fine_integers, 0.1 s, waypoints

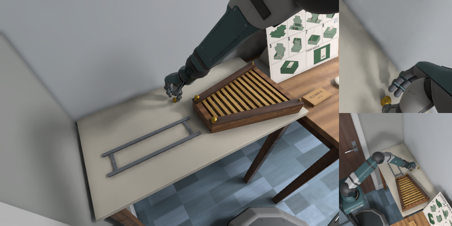R 709 113 31, 0 0 -100, 99 15 0, 25, tips 15 27 125, 24 67 126, 6 67 125. Base. Camera 222 357 594, 58 -25 -78, -49 -87 -9
70889,11251,3142,20464,23813,-11,2463,1547,2700,12460,2382,6650,12567,638,6675,12515,0,0,0

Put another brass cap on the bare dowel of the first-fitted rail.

70930,11267,1637,20459,23806,4,2502,1596,2704,12483,2379,6657,12566,635,6697,12563,-23,0,-13
